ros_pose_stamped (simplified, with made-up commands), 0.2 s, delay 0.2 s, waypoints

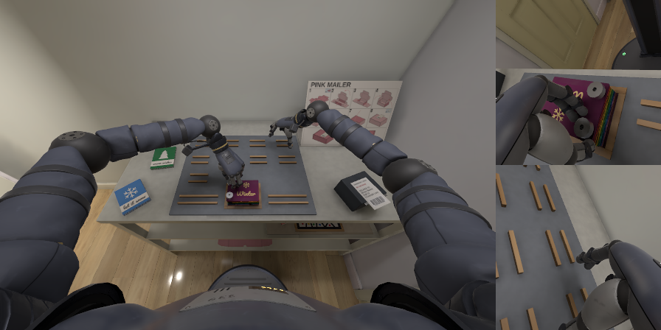R 681 -150 89, 1 2 -100, 71 71 2, 95, tips 16 -9 124, 24 102 126, 7 102 126, -10 40 66, -21 39 59. L 469 67 72, 0 1 -100, 73 69 1, 31, tips 15 -24 124, 24 -70 126, 7 -70 125, -10 -40 65, -21 -38 58. Base. Head 0 52. Camera 126 0 615, 61 0 -79, 0 -100 0
right_pose: {position: {x: 0.6812, y: -0.1500, z: 0.0889}, orientation: {x: 0.383, y: 0.924, z: 0.009, w: 0.001}}
right_gripper: {position: 0.0955}
right_thumb: {thumb_x: 0.0155, thumb_y: -0.0087, thumb_z: 0.1241}
right_index: {index_x: 0.0237, index_y: 0.1021, index_z: 0.1255}
right_middle: {middle_x: 0.0066, middle_y: 0.1015, middle_z: 0.1258}
right_ring: {ring_x: -0.0102, ring_y: 0.0400, ring_z: 0.0661}
right_little: {little_x: -0.0212, little_y: 0.0390, little_z: 0.0594}
left_pose: {position: {x: 0.4688, y: 0.0666, z: 0.0724}, orientation: {x: -0.395, y: -0.919, z: -0.006, w: 0.002}}
left_gripper: {position: 0.0311}
left_thumb: {thumb_x: 0.0148, thumb_y: -0.0238, thumb_z: 0.1244}
left_index: {index_x: 0.0237, index_y: -0.0698, index_z: 0.1259}
left_middle: {middle_x: 0.0066, middle_y: -0.0699, middle_z: 0.1254}
left_ring: {ring_x: -0.0101, ring_y: -0.0402, ring_z: 0.0651}
left_little: {little_x: -0.0211, little_y: -0.0380, little_z: 0.0579}
base: {forward: 0.0000, left: 0.0000, turn_left: 0.000}
head: {pan: -0.001, tilt: 0.909}

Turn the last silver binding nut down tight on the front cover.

right_pose: {position: {x: 0.6811, y: -0.1502, z: 0.0891}, orientation: {x: 0.383, y: 0.924, z: 0.009, w: 0.001}}
right_gripper: {position: 0.0951}
right_thumb: {thumb_x: 0.0156, thumb_y: -0.0088, thumb_z: 0.1241}
right_index: {index_x: 0.0237, index_y: 0.1023, index_z: 0.1256}
right_middle: {middle_x: 0.0059, middle_y: 0.1013, middle_z: 0.1255}
right_ring: {ring_x: -0.0102, ring_y: 0.0400, ring_z: 0.0662}
right_little: {little_x: -0.0209, little_y: 0.0390, little_z: 0.0594}
left_pose: {position: {x: 0.4680, y: 0.0672, z: 0.0727}, orientation: {x: -0.007, y: -1.000, z: -0.004, w: 0.000}}
left_thumb: {thumb_x: 0.0150, thumb_y: -0.0238, thumb_z: 0.1244}
left_index: {index_x: 0.0237, index_y: -0.0703, index_z: 0.1259}
left_middle: {middle_x: 0.0067, middle_y: -0.0699, middle_z: 0.1254}
left_ring: {ring_x: -0.0102, ring_y: -0.0401, ring_z: 0.0654}
left_little: {little_x: -0.0210, little_y: -0.0389, little_z: 0.0588}
head: {pan: -0.001, tilt: 0.907}
